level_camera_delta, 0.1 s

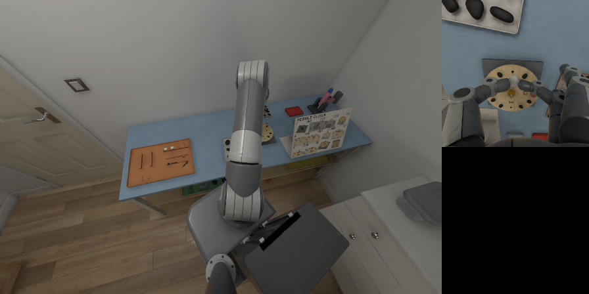R 227 817 725, -1 100 0, -22 0 98, 13, tips 0 -22 159, 30 95 176, 0 15 161, -30 94 176. Base. Head -34 57. Camera 939, 0 83 55, 100 0 0

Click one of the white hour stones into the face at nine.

R552507510501500500487t500506497i500500500m500491496r500500500 B500500500 E501500
